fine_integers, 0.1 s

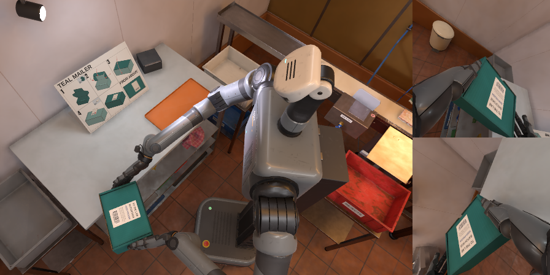R 538 68 1002, -23 95 -21, 81 6 -58, 28, tips 58 103 74, 33 143 96, 6 153 101, -22 145 97. L 461 202 1005, 70 -67 -23, -46 -67 58, 28, tips 58 -103 74, 33 -142 97, 6 -153 102, -22 -144 97. Base. Camera 279 418 2156, -2 -50 -87, -99 -12 9
53792,6764,100196,-15102,-10014,-5038,2840,5777,10308,7389,3333,14271,9606,560,15325,10121,-2191,14463,9680,46092,20223,100479,19799,-1302,11999,2758,5813,-10335,7372,3324,-14221,9750,560,-15265,10151,-2187,-14426,9736,0,0,0

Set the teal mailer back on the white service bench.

53224,7609,100605,-14707,-10131,-4889,1351,5756,10341,7419,3233,13871,10006,560,14049,11362,-2191,14363,9681,46426,19439,100932,19380,-1581,11981,1258,5782,-10348,7370,3234,-14198,9759,560,-13989,11407,-2087,-14326,9836,429,-5,-246
